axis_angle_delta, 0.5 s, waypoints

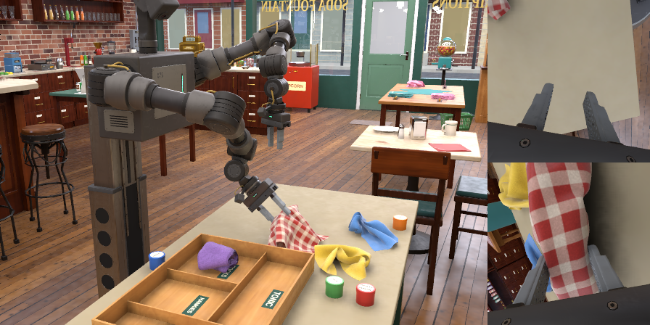R 556 -47 77, 74 1 -67, -67 -1 -74, 48. L 443 207 250, -1 0 -100, -87 49 1, 40. Base. Camera 1024 -1427 657, -38 88 -26, 92 40 0

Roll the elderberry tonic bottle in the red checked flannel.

right position: -3.2 0.0 -2.3; rotation: -0.03 -1.00 -0.07 6.5; gripper: 3.7
left position: 0.0 0.0 0.0
base: 0.0 0.0 0.0
